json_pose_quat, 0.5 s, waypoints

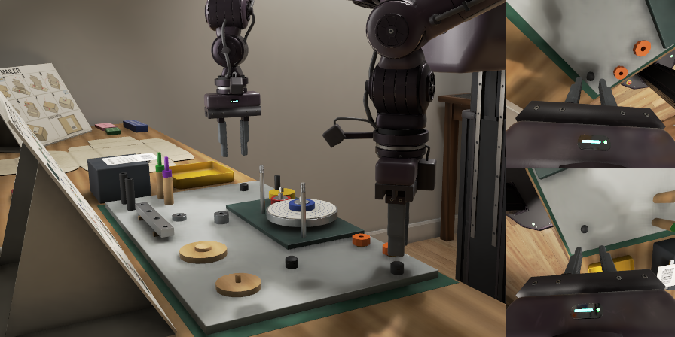R 394 -260 94, 0 0 -100, 98 -18 0, 32. L 378 277 57, 0 -1 -100, -70 -71 1, 32. Base. Camera 861 903 342, -39 -89 -23, -91 41 -3
{"right": {"position": [0.394, -0.260, 0.094], "rotation": [0.000, -0.770, -0.638, -0.001], "gripper": 0.032}, "left": {"position": [0.378, 0.277, 0.057], "rotation": [0.003, 0.925, -0.379, 0.000], "gripper": 0.032}, "base": [0.000, 0.000, 0.000]}

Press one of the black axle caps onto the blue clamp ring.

{"right": {"position": [0.394, -0.260, 0.093], "rotation": [0.001, -0.770, -0.638, -0.001]}, "left": {"position": [0.378, 0.279, 0.047], "rotation": [0.001, 0.925, -0.379, -0.001]}}
